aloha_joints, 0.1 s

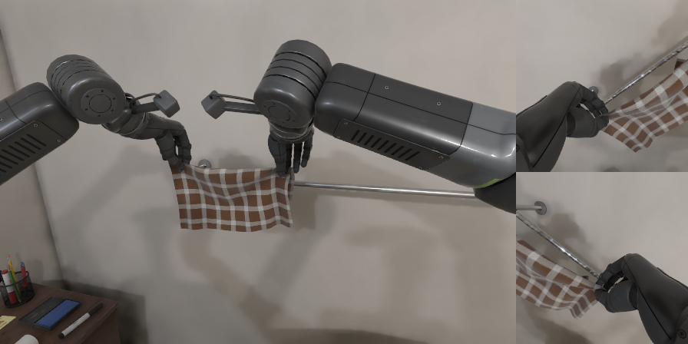R joints 124 12 -81 81 64 -91 68, 534 5 1423, 38 -2 -93, 93 -3 38, 0, tips 16 46 122, 21 61 124, 4 60 125, -13 57 122, -28 59 110. L joints 118 47 -74 90 75 -77 35, 553 225 1424, 37 -6 -93, -92 14 -37, 0, tips 16 -49 122, 21 -63 125, 4 -64 124, -12 -60 122, -27 -63 109. Torso joints 389. Base. Head 6 14. Camera 90 8 1536, 96 10 -25, 10 -100 0
[2.053, 0.823, -1.298, 1.567, 1.312, -1.348, 0.618, 0.00, 0.016, -0.049, 0.122, 0.021, -0.063, 0.125, 0.004, -0.064, 0.124, -0.012, -0.060, 0.122, -0.027, -0.063, 0.109, 2.158, 0.215, -1.411, 1.422, 1.115, -1.590, 1.186, 0.00, 0.016, 0.046, 0.122, 0.021, 0.061, 0.124, 0.004, 0.060, 0.125, -0.013, 0.057, 0.122, -0.028, 0.059, 0.110, 0.389, 0.000, 0.000, 0.000, 0.100, 0.249]

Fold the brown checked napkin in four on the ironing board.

[2.049, 0.876, -1.297, 1.692, 1.314, -1.393, 0.703, 0.00, 0.016, -0.050, 0.122, 0.021, -0.063, 0.125, 0.004, -0.065, 0.125, -0.013, -0.061, 0.122, -0.028, -0.063, 0.109, 2.146, 0.256, -1.401, 1.536, 1.139, -1.622, 1.241, 0.01, 0.015, 0.047, 0.121, 0.021, 0.061, 0.124, 0.004, 0.059, 0.124, -0.013, 0.056, 0.122, -0.028, 0.059, 0.110, 0.390, 0.000, 0.000, 0.000, 0.100, 0.250]
